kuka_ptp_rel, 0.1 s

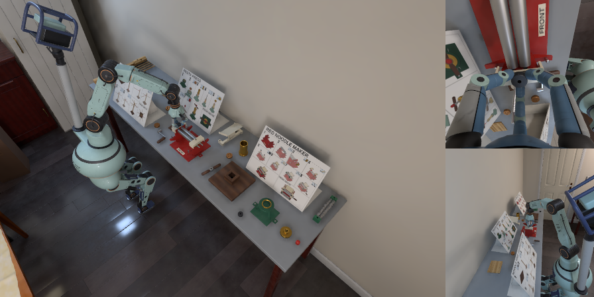R joints 48 16 93 9 64 168, 330 -351 148, 0 0 -100, -78 63 0, 23, tips 0 -20 146, 16 9 146, -17 11 146. Torso joints 196. Base. Camera -338 -1483 1396, 44 48 -76, 72 -69 -2

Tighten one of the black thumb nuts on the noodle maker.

PTP_REL {A1 0.02, A2 -0.04, A3 0.03, A4 0.01, A5 -0.01, A6 -3.54}
GRIP(29.5)
SET_thumb({thumb_x 0.0, thumb_y -2.5, thumb_z 0.2})
SET_index({index_x 2.4, index_y 1.2, index_z 0.4})
SET_middle({middle_x -2.3, middle_y 1.2, middle_z 0.2})
